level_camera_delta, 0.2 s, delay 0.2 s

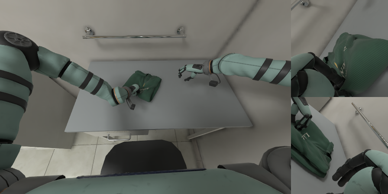R 211 408 363, -18 98 12, -81 -21 55, 22, tips 13 22 104, 17 56 105, 3 56 105. L -47 517 330, 12 97 21, -50 24 -83, 0, tips 12 -29 105, 18 -42 105, 2 -42 106. Base. Head -3 52. Camera 731, 1 86 51, 100 -1 0

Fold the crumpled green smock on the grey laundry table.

R491501497500495499500t500500500i500500500m500500500 L487500483500513500499t504467484i497521489m503512493
